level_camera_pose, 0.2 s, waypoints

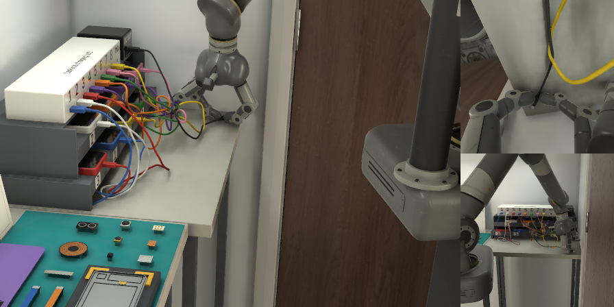R 6 559 1511, 3 98 21, -93 -5 35, 7, tips 0 -16 159, 30 125 157, 0 14 161, -30 123 158. Base. Camera 1415, 2 39 92, 100 -4 0
R502640628503598521407495535007t500500500i500500500m500500500r500500500 B500500500

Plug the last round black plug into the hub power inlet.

R502640628503598521407495535000t500502498i500495504m500495497r500499502
